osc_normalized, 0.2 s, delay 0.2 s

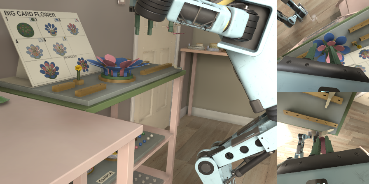R 428 -198 1025, 0 0 -100, 34 -94 0, 15. L 430 219 1025, 0 0 -100, 77 64 0, 40. Base. Camera 39 1340 1085, 32 -91 -25, -94 -35 5

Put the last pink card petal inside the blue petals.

[0.000, 0.000, 0.000, 0.000, 0.000, 0.000, 0.78, 0.000, 0.000, 0.000, 0.000, 0.000, 0.000, 0.27, 0.088, 0.192, -0.033]
